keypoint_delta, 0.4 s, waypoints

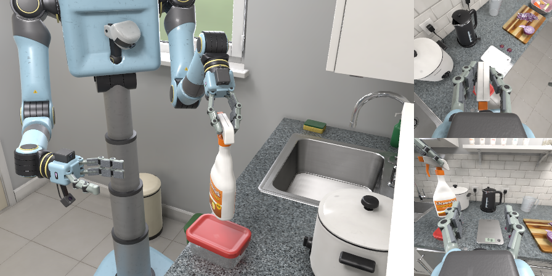R -214 494 752, 94 -1 -35, -35 -7 -93, 84. L 53 408 842, 15 71 -69, -97 -1 -23, 24. Camera 827, 1 46 89, 100 -1 0

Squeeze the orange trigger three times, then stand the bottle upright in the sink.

R500500501500499499500499499 L543485572579500519526499520
